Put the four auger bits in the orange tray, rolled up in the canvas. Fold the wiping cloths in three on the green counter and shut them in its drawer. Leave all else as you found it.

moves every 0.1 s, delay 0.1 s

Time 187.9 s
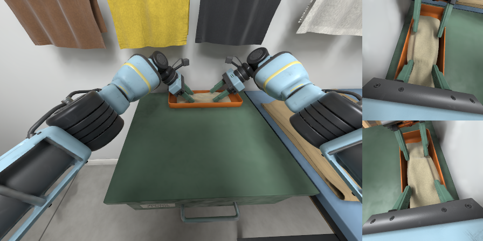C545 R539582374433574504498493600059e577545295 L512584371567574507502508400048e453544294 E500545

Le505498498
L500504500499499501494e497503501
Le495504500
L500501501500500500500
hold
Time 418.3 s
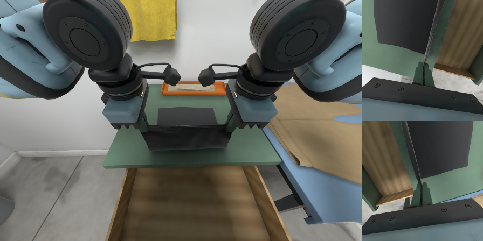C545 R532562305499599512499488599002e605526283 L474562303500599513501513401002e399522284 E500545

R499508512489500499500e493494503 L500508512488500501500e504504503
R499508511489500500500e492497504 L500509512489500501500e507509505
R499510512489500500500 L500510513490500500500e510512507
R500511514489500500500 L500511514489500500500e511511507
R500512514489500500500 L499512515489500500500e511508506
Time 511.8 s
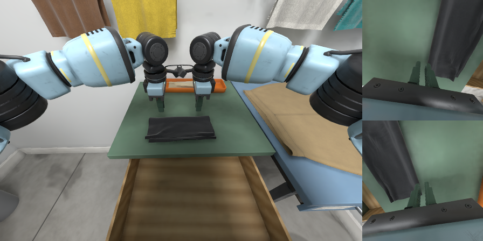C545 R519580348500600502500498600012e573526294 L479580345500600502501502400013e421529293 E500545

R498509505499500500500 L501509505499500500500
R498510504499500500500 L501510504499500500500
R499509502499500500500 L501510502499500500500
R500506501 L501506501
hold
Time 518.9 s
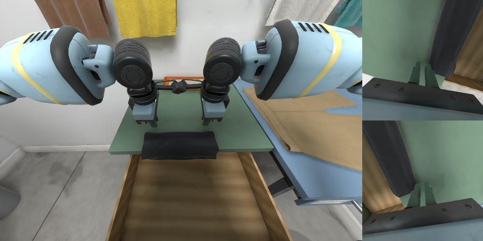C545 R522577326500598520499480598012e592518288 L475577322500598520500520402013e403524287 E500545

B478500500
hold
hold
hold
hold
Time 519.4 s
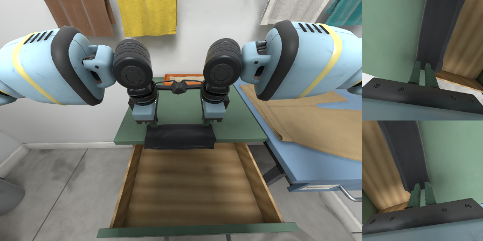C545 R522577325500598520499480598012e592518286 L475577322500598521500521402013e403524285 E500545

hold
hold
hold
R501498495505500500506 L500498495505499500505
R501496491510500500512 L499496490510498500511
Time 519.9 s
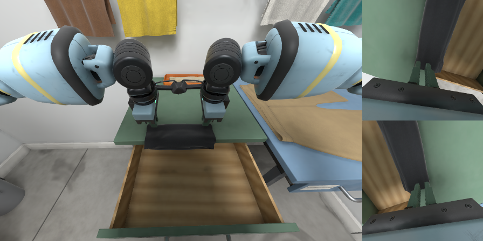C545 R522577325500597523499477597012e593518286 L475577322500597523501523403018e402524285 E500545

R501496489512500501500 L499496488512498500500
R501497489512500501505 L498498488511498500505
R502498490512500500500 L498499489511498501500
R501499490512500500506 L499499489512498501506
R501499490511500500500 L500499489512499500500
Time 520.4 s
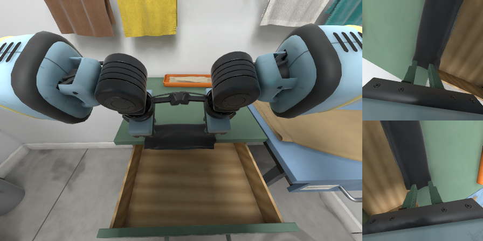C545 R522575320500591542499458591035e596516284 L475576316498591542504542409035e399522284 E500545

R501500491511500500505 L500500490511499500505
R500502491513500500500e499495499 L499502490512498501500
R500503490514500501505 L500504490513497501505
R500504489514500501500 L500505490514497501500e513497505
R500506490514500500505 L500507490513498502506
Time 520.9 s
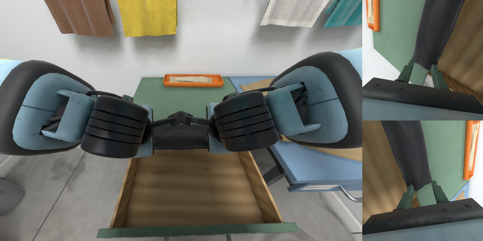C545 R523576314499577564499436577045e596514284 L474577310494577564507564424045e402521285 E500545

R500509491514500500500 L500509490513498502500
R500510491514500500506 L500510490514497501505
R500510492513500501500 L500510492514497501500e527500509
R500509494513500501500 L500510494513498501500e529493507
R500510495512500500500 L500510495511499501500e527495506
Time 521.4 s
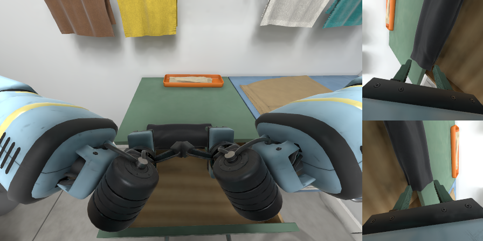C545 R523581309499558581500419558056e589519288 L475582306490558581507582443056e415520289 E500545

R499510496510500500503 L500510496509500501503e524499505
R499511497509501500500 L500511497509500502500e525501506
R500511498508501501500 L500511497509500502500e525503506
R500511497508500501500 L501512497508501501500
R500512497509500500503 L500513497508501501503
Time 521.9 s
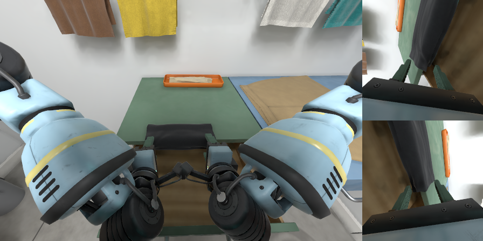C545 R522587307499543590500410543059e580526293 L475587304489543590505590458059e428522292 E500545

R500512498509500500500 L500513499509500501500
R499513499508500500500 L500513499508500501500e537498500
R500508499505500500500 L500509499e532488497
L500502500502500500500e512492499
L499501500500500500500
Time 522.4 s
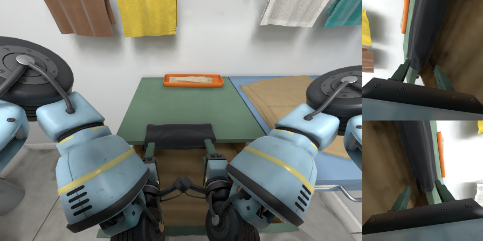C545 R522592307499532595500405532062e573533295 L475592303489532594504595468062e440523293 E500545

hold
L500500500
hold
R500501502500500500507 L500500501500500500507
R500501504 L500501503
R500502505 L500501505500501500500
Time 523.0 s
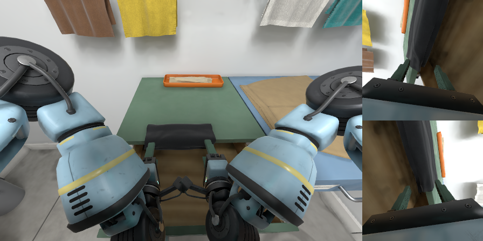C545 R523592307499533595500405533068e573533295 L475592303489532594504595468069e440523293 E500545

R500502506 L500501506
R500501506 L500501506500501500500
R500501506500500500507 L500501506500501500507
R500501505 L500500505
R500501506 L500500505500501500500
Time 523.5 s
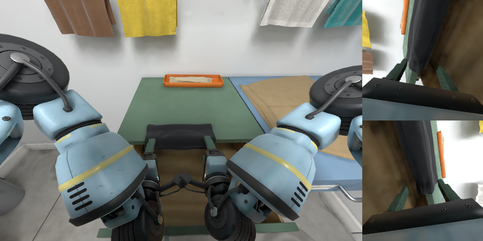C545 R523593310499533594500406533076e575532294 L474593307491532594503595468076e438522293 E500545

R500501506 L500501506
R500501506 L500501506500501500500
R500500506 L500500506
R500500506e502495500 L500500506499501500500
R500500505e499496499 L500500505
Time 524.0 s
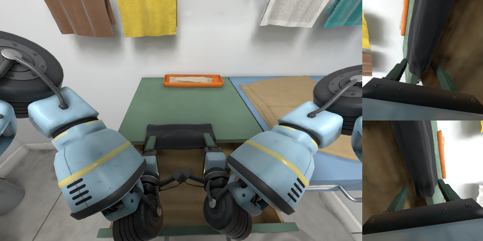C545 R523593313499533595499405533076e576532294 L475593309492532594502595468076e437521292 E500545

R499500505 L500500505500501500500
R499500506 L501500506
R500501506 L500501506500502500500
R500500506 L500500506
R500500505 L500500505500501500500
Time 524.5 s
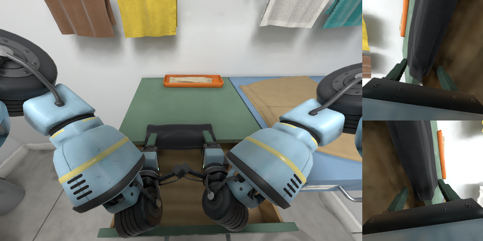C545 R523594317499533595500405533076e577531294 L474594313495533594502594467076e434519292 E500545

R500500505 L500500505500501500500
R500500506 L500500506
R500500506 L500500506500501500500
R500500506 L500500506500501500503
R500500506 L500500506500502500500
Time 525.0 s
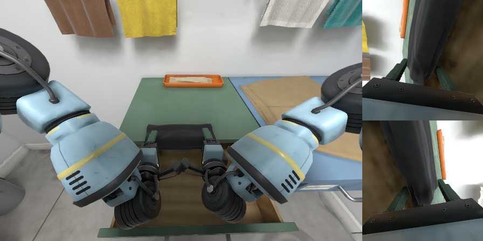C545 R523594320499533595500405533076e578530294 L475594316496533594501594467076e433518292 E500545

R500499506 L500500506500502500500
R500499505 L500500505500502500496e491500500
R500499503 L500499503
R499499501500500500496 L500498501500501500497
R500498500 L500497500e494499500
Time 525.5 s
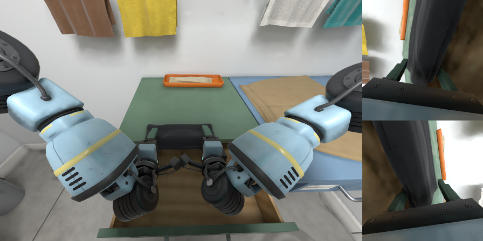C545 R523593322499533594500406533076e579529293 L474593318499533594500594467075e430518291 E500545

R500498499500500500493 L500497499500500500497e494504500
R500498499e500496500 L500498499
R500498498500500500497e498496500 L500499498500500500496
R500497496 L500497496
R500498494 L500498494
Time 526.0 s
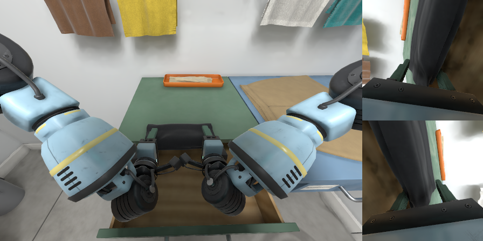C545 R522592322499533595500405533065e579528293 L474592318499533594500594467065e428518291 E500545

R500498494500500500496 L500498494500500500497
R500499495 L500499495
R501499495500500500495 L500499495500500500495
R500498495 L500498495
R500498495500500500495 L500498494500500500495
